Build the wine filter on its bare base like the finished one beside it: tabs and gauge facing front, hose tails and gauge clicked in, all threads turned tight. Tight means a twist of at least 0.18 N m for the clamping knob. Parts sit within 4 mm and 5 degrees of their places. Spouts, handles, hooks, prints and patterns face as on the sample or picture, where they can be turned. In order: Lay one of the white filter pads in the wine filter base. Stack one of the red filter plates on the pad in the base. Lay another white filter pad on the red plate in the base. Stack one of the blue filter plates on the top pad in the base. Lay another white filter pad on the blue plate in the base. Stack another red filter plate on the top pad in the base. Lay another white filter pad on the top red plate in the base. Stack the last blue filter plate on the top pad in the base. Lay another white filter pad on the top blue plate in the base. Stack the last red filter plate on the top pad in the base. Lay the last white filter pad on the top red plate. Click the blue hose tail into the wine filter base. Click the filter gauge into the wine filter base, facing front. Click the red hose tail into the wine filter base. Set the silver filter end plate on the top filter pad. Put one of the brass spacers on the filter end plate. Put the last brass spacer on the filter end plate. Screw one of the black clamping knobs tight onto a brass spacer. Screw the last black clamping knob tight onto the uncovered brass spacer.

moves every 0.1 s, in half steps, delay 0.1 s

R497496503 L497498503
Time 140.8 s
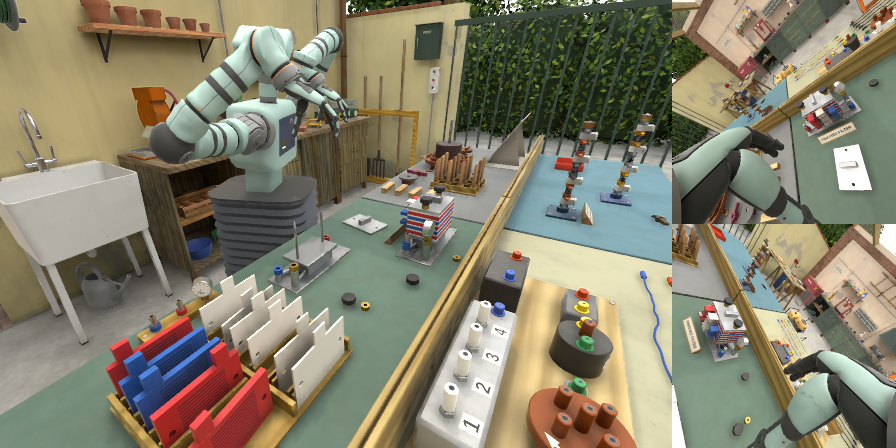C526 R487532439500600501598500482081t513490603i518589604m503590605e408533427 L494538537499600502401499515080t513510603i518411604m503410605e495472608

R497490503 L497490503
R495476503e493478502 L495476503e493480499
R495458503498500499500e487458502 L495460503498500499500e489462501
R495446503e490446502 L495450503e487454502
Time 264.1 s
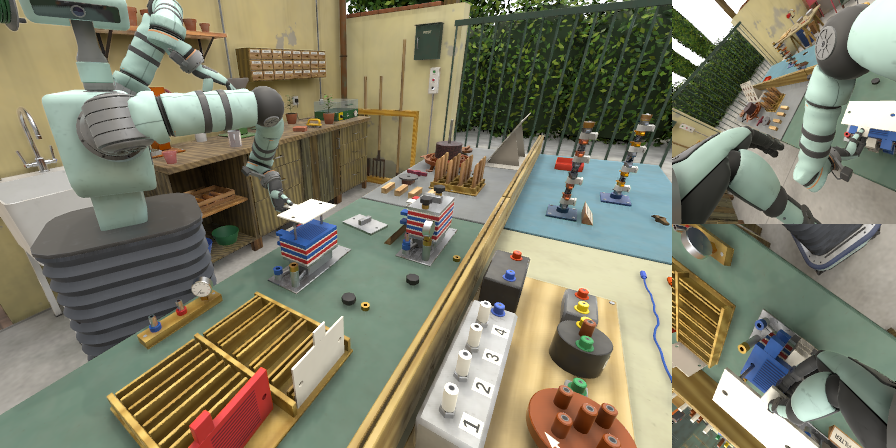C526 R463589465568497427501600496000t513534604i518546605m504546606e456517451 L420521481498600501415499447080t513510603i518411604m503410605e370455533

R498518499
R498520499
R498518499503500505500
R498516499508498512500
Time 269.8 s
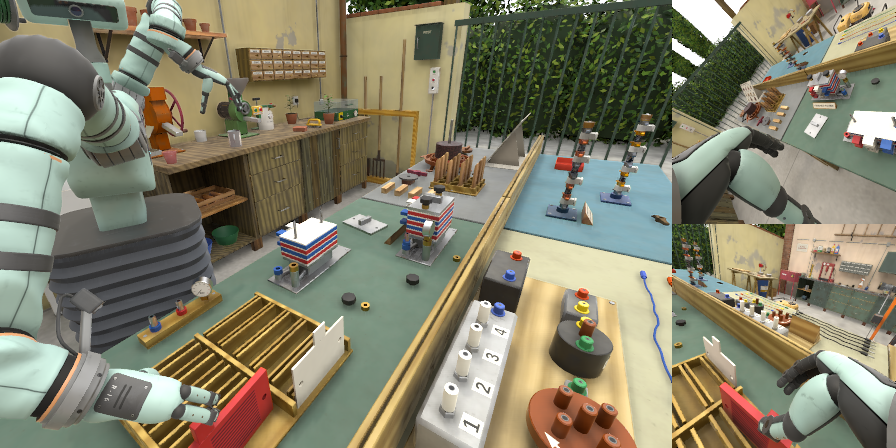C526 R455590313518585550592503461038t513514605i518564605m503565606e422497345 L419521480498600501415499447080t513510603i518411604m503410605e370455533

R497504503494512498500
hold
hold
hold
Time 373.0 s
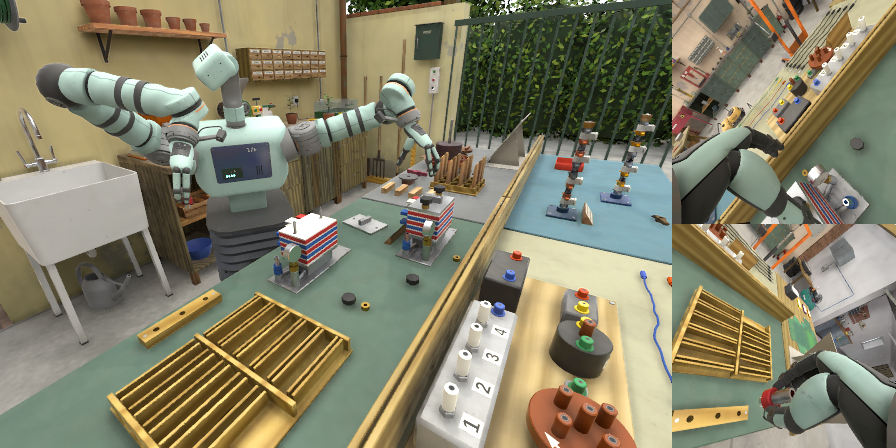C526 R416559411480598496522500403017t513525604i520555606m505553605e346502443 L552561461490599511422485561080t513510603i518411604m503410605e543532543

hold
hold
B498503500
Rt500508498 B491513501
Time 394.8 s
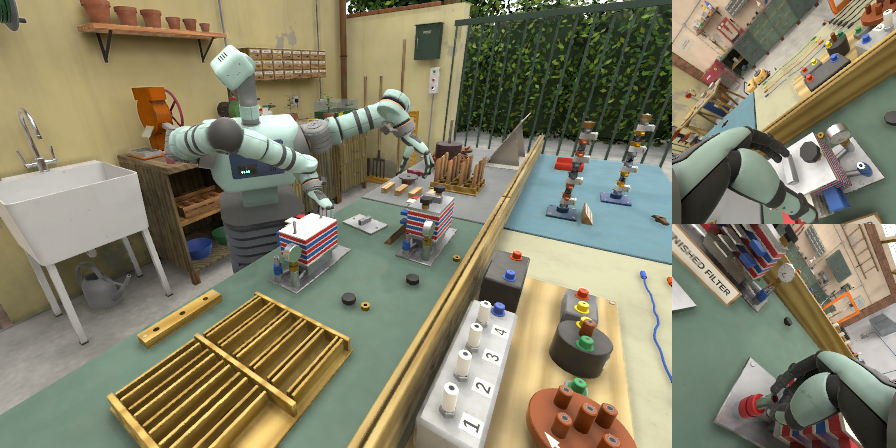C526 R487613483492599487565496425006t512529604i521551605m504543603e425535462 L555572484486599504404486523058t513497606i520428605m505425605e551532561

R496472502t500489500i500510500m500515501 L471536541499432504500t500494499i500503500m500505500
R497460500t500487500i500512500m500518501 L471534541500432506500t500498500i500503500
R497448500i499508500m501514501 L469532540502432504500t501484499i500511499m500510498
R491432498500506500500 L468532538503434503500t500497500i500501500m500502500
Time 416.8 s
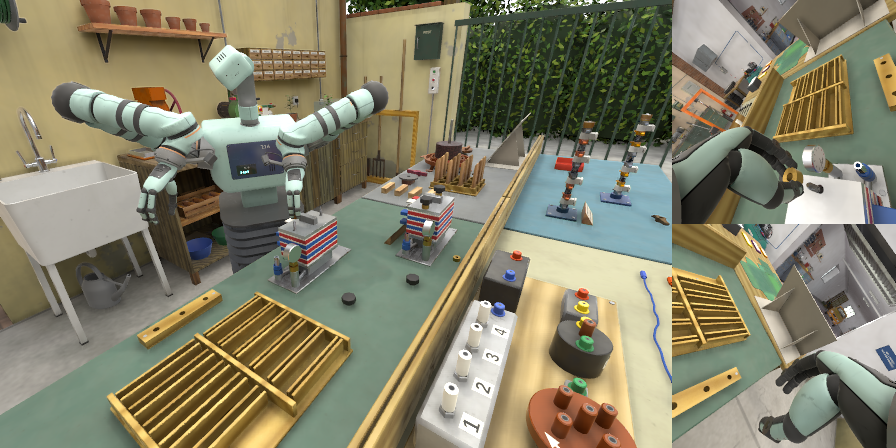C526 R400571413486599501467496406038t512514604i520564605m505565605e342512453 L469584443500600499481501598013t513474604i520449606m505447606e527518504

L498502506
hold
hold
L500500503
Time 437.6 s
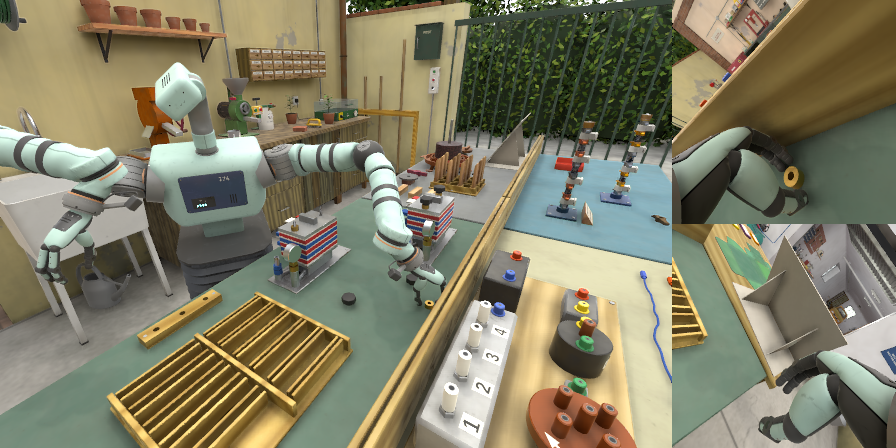C526 R373582375485599501468496405038t512514604i520564605m505565605e314525412 L555630406500600500400500507028t513482604i520441606m505441605e521555476

Lt500496500i500506500m500505500
Li500506500m500505500
Lt500496500i500506500m500505500
Lt500496500i500506500m500505500
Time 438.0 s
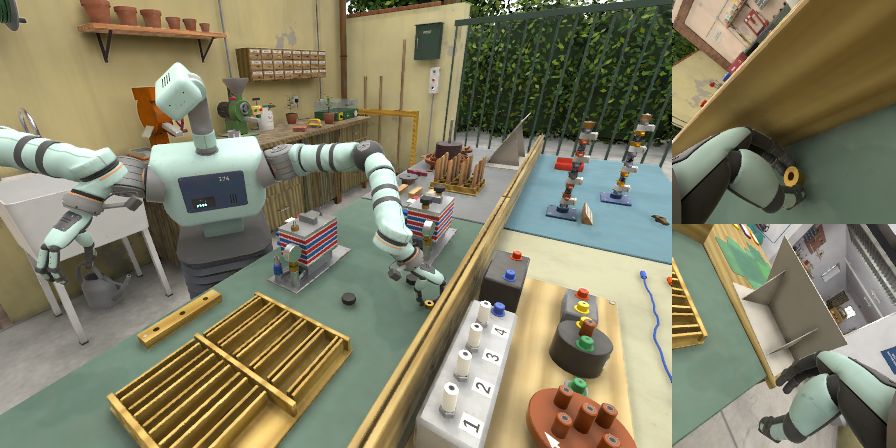C526 R373582375485599501468496405038t512514604i520564605m505565605e314525412 L555630406500600500400500507019t513478604i520447606m505446605e521555476

Lt500501500i500501499m500505500
Lt500499500i500502499m500501500
Lt501492498i499505498m500502498
Lt501485496i499507498m500504498
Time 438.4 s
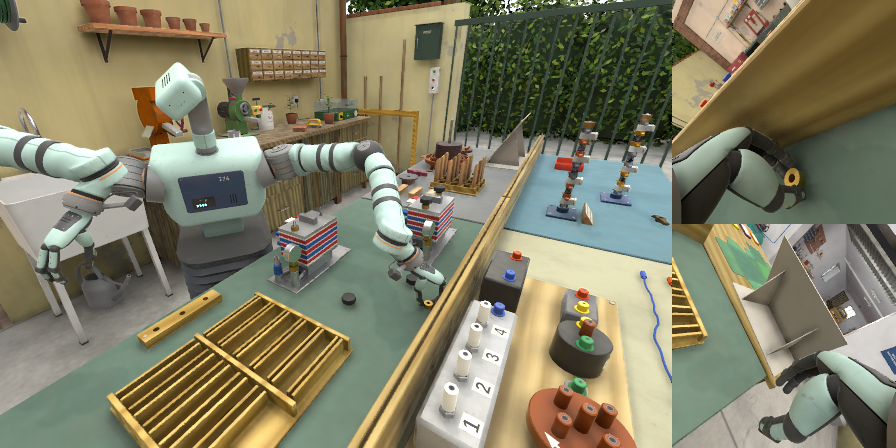C526 R373582375485599501468496405038t512514604i520564605m505565605e314525412 L555630406500600500400500507017t513479605i520449605m505450606e521555476

hold
Li499507498
Lt501488497m499505498
Lm499506497
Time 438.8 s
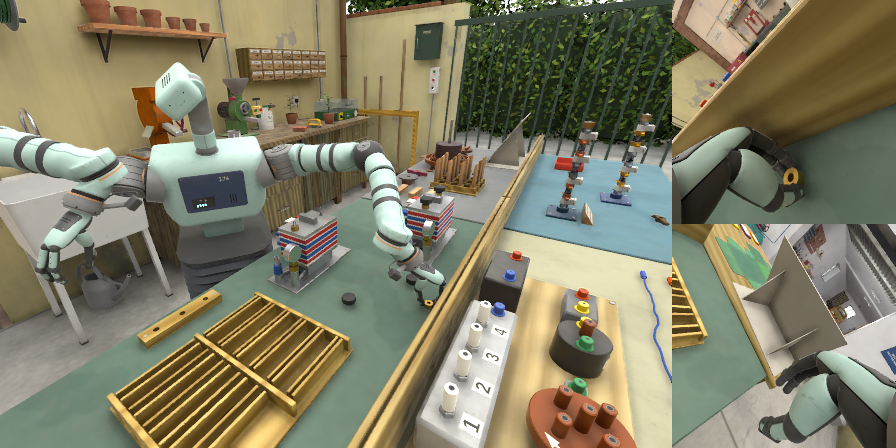C526 R373582375485599501468496405038t512514604i520564605m505565605e314525412 L555630406500600500400500507014t512476604i520450605m506449605e521555476

hold
Lt502487497
Li499507498
L497488503t502486496
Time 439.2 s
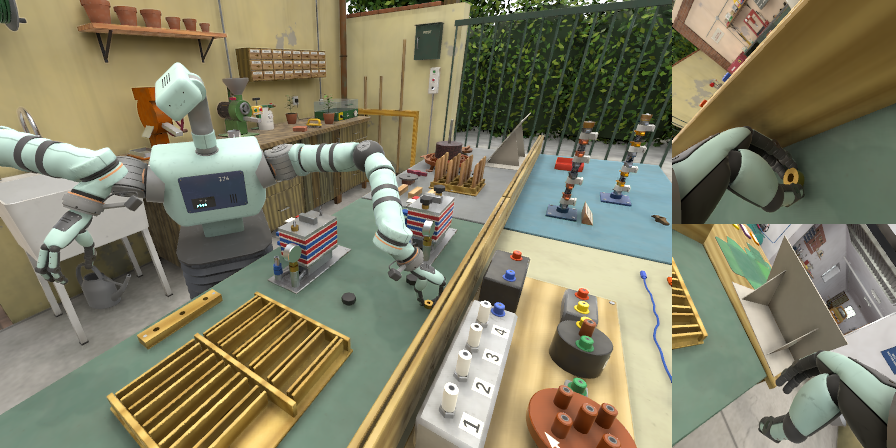C526 R373582375485599501468496405038t512514604i520564605m505565605e314525412 L555630406500600500400500507014t512476604i520450605m505449605e521555476

L497472503500498500500i498508498
L488452511497484500500i498508497
L471432525496462502500t502486495m500506497
L452426541494446500500t502485495i498509497m500507497
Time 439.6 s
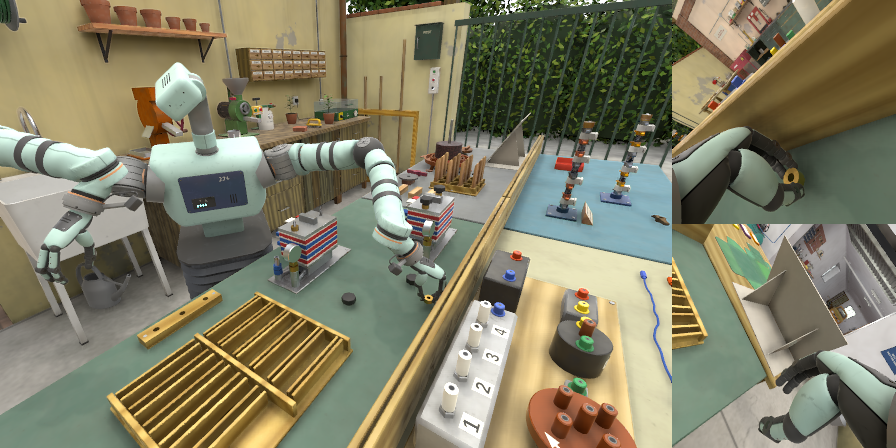C526 R373582375485599501468496405038t512514604i520564605m505565605e314525412 L554625406500600499400500502014t513476604i520450606m505449605e521552477

L435434552492438501500t502484495
L428444560492436504500
L425452565492438506500
L422456568492438506500
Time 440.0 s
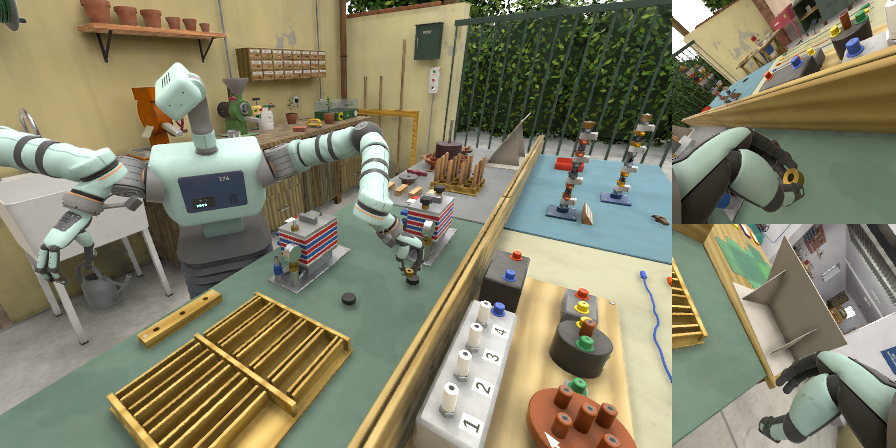C526 R373582375485599501468496405038t512514604i520564605m505565605e314525412 L541611417501600492409498459013t513476604i520450606m505449605e520542482

L421456569495440506500
L421456569496442507500
L422458568498442509500
L422458568501444508500
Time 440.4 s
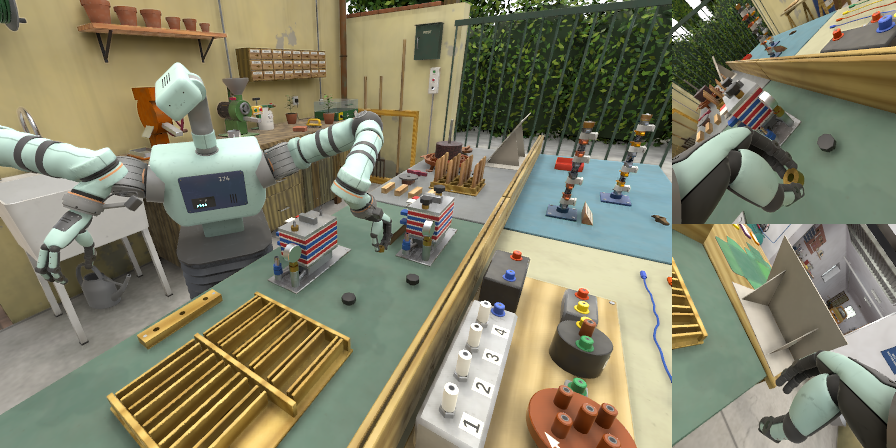C526 R373582375485599501468496405038t512514604i520564605m505565605e314525412 L522601433501599486440490421013t513476604i520450606m505449605e521536491

L422458568504444508500
L422458570505444510500
L424456569506446508500
L424456569509446508500
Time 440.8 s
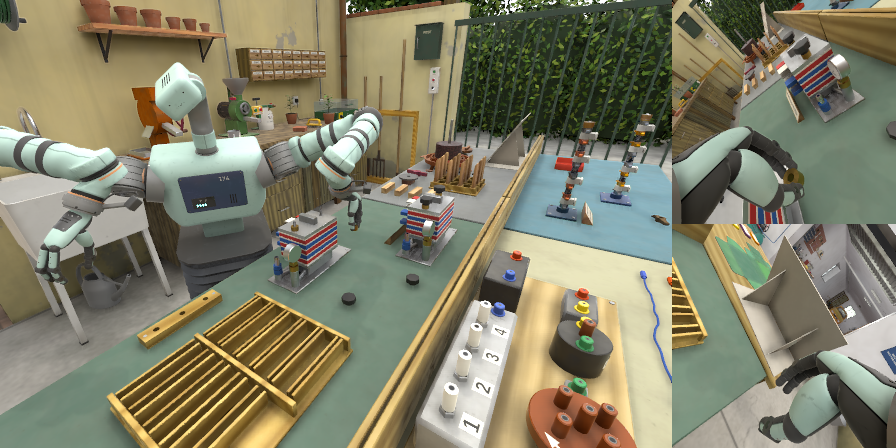C526 R373583375485599501468496405038t512514604i520564605m505565605e314525412 L506592448501599488478488403013t513476604i520450606m505449605e522535499

L424458569511444509500
L428464567512442507500
L434474562513440506500
L453490547510448503500
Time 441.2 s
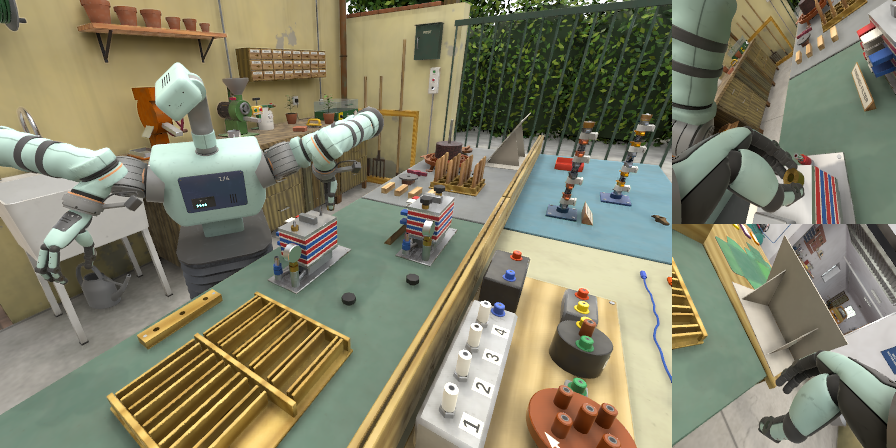C526 R373582375485599501468496405038t512514604i520564605m505565605e314525412 L490584463501600495520495402013t513476604i520450606m505449605e524537506

L472506526507462501500
L487510512506478502500
L495504503503490503500
hold
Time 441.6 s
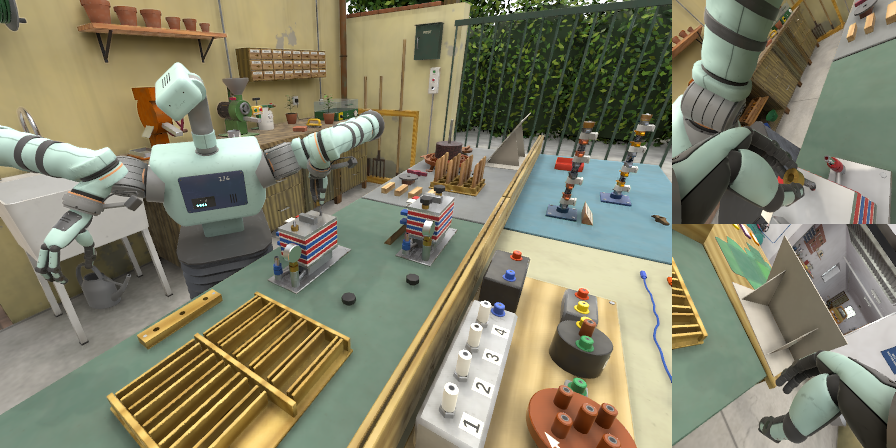C526 R373582375485599501468496405038t512514604i520564605m505565605e315525412 L485586468501600500543500410013t513476604i520450606m505449605e525539509

hold
hold
L500500506
L502504507
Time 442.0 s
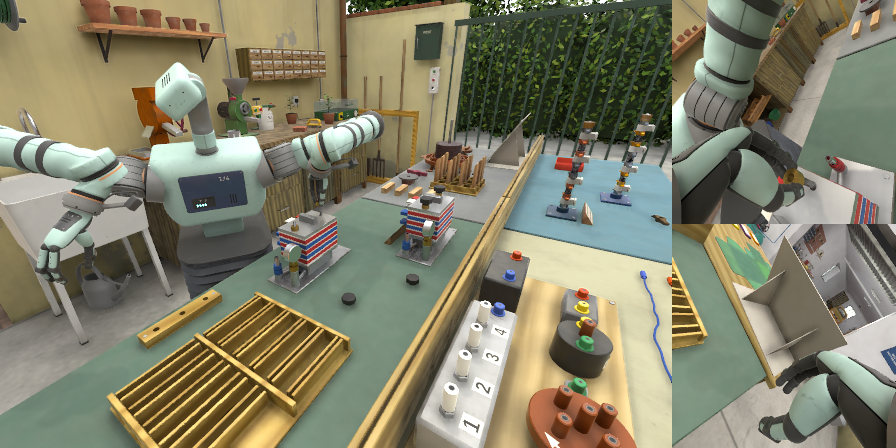C526 R373582375485599501468496405038t512514604i520564605m505565605e315525412 L485586468500600500544500410013t513476604i520450606m505449605e525539510

L500504506
L499506502
L499506502
L499506502
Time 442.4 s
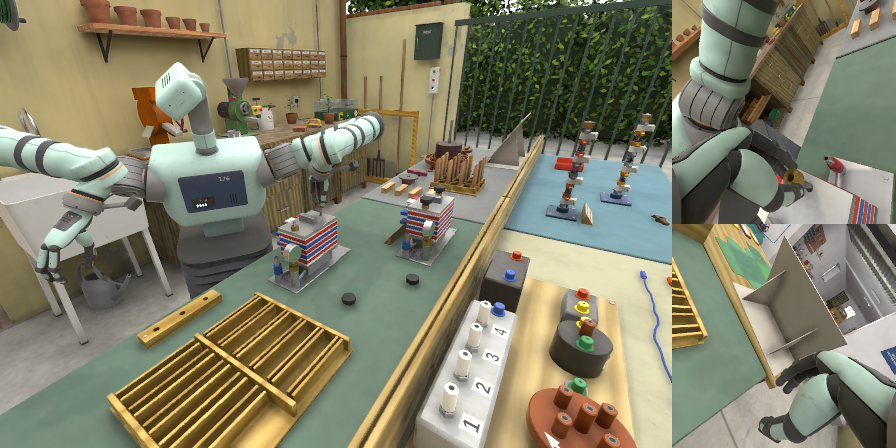C526 R373582375485599501468496405038t512514604i520564605m505565605e314525412 L485588468500600500544500410013t513476604i520450606m505449605e525540510

hold
hold
hold
L497508503
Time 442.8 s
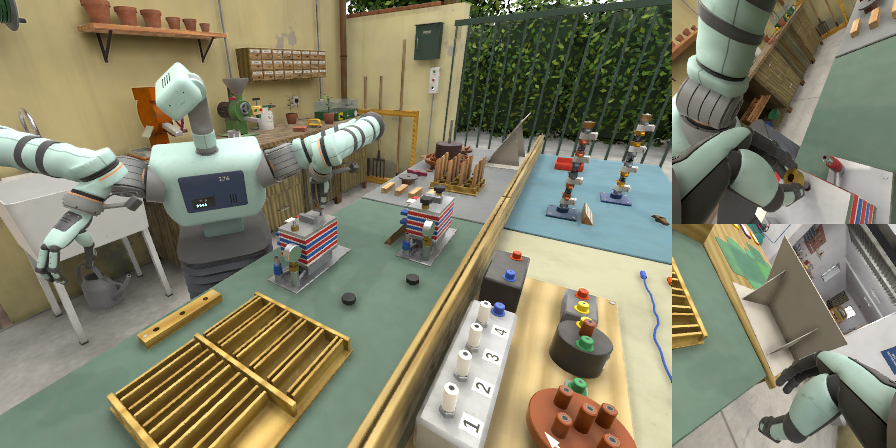C526 R373582375485599501468496405038t512514604i520564605m505565605e314525412 L485588468500600500544500410013t513476604i520450606m505449605e525540510

L497520503
L499522502
L499518502
L497508503
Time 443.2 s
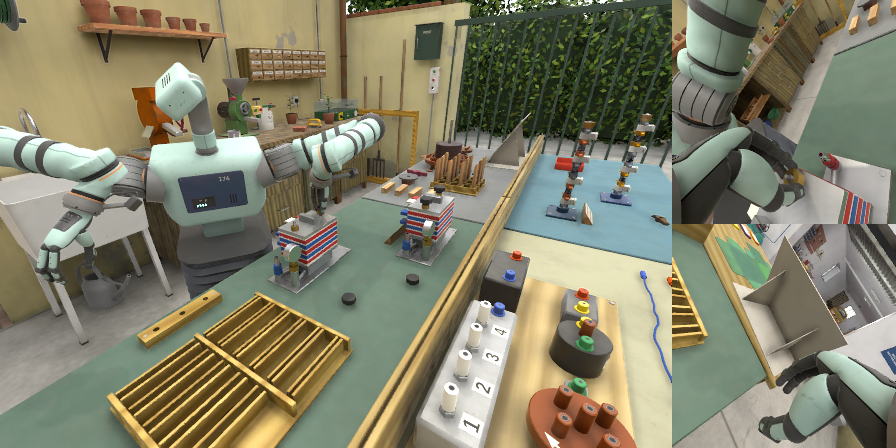C526 R373582375485599501468496405038t512514604i520564605m505565605e314525412 L485593468500600500544500410013t513476604i520450606m505450605e526541509

hold
hold
Lt501488496i499507497m500504498
Lt500496499i500502499m500501499
Lt500501500i500499500m500499500
